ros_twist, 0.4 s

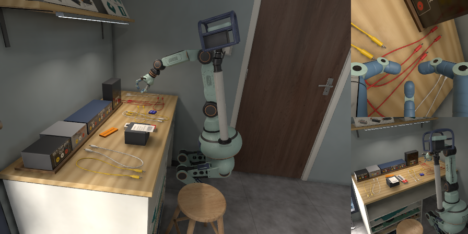R 540 -80 115, 56 0 -83, 41 -87 28, 32, tips 0 -24 133, 21 12 133, -21 12 133. Base. Camera 188 1457 569, 4 -92 -39, -99 -7 7

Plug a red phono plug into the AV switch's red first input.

twist: {linear: {x: 0.000, y: 0.000, z: 0.000}, angular: {x: 0.00, y: 0.00, z: 0.00}}
gripper: {position: 0.032}
thumb: {thumb_x: 0.000, thumb_y: 0.000, thumb_z: 0.000}
index: {index_x: 0.000, index_y: 0.000, index_z: 0.000}
middle: {middle_x: 0.000, middle_y: 0.000, middle_z: 0.000}
cmd_vel: {linear: {x: 0.087, y: 0.018}, angular: {z: 0.005}}
